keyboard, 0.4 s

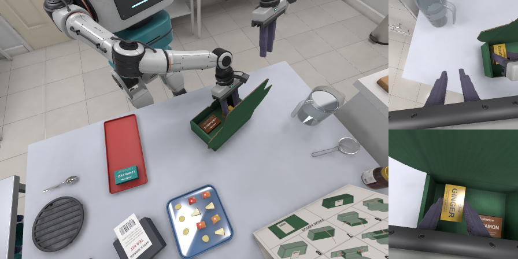R 145 684 440, 26 93 -27, -73 1 -69, 51. L 271 509 619, 20 96 -20, -72 0 -69, 30. Base. Camera 1496, -3 88 47, 100 4 0

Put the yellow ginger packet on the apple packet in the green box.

R> z15
